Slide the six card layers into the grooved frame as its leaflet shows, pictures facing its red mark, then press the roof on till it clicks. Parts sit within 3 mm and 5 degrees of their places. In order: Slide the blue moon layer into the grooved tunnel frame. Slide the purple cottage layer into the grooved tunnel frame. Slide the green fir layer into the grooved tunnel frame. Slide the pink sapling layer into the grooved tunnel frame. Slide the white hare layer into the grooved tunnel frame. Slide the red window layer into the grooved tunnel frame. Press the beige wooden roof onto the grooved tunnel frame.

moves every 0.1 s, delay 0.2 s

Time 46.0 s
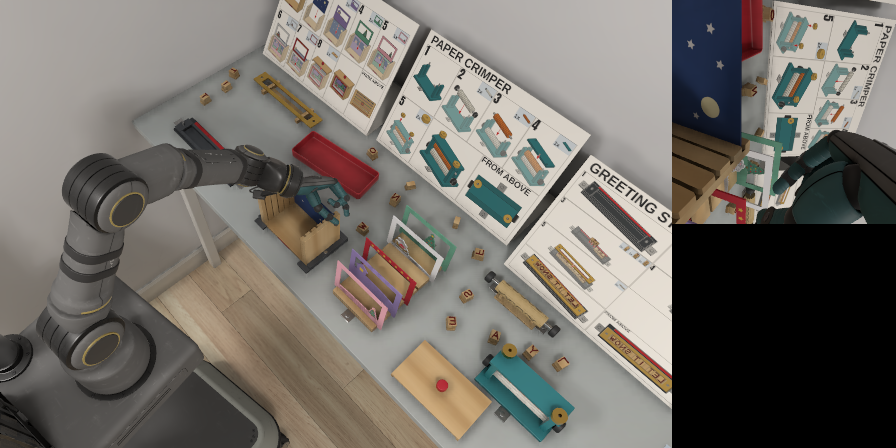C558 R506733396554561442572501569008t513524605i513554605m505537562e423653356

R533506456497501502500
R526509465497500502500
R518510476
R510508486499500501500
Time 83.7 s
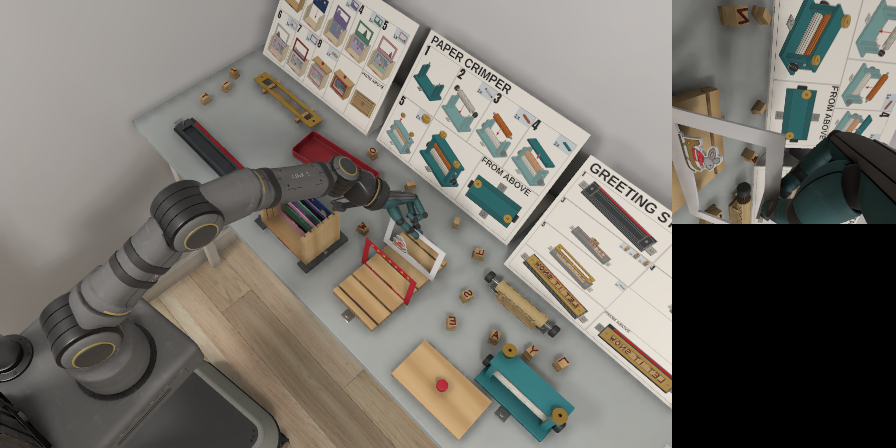C558 R542736395550561439573509568000t512532605i514543605m505537559e444671360

R478448522501500498500e485482496
R464460530502500497500
R453472532502501496500
R444483527503501495500
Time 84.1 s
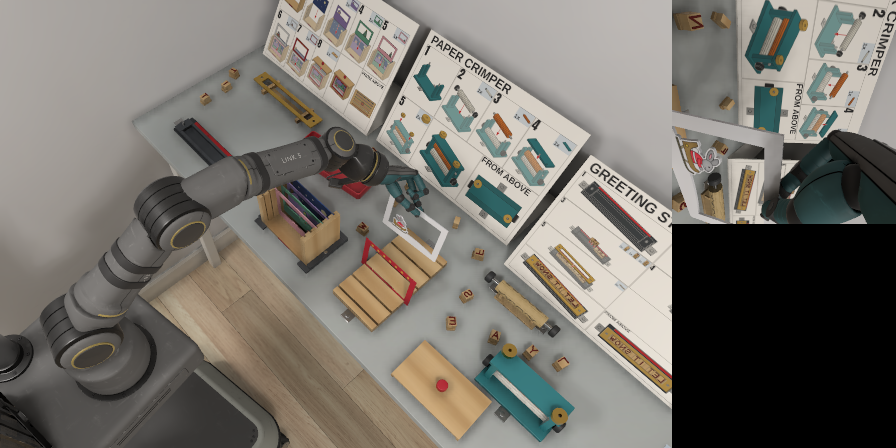C558 R538718400551561440573507568000t512532605i514543605m505537559e439665358

R438491520503500495500
R435496513503500495500
R433499508503500495500
R433500505502501495500
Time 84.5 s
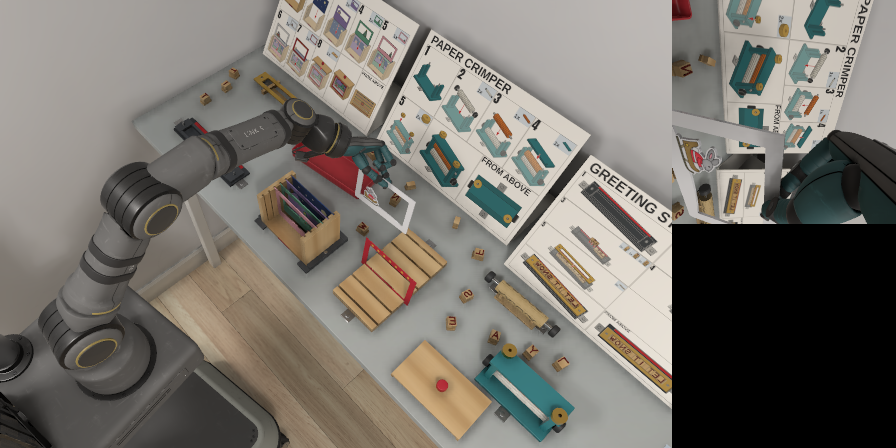C558 R519712409554560442573501568000t512532605i514543605m505537559e427657358

R433501503502501496500
R435502501502501496500
R438504500503501496500
R448505499
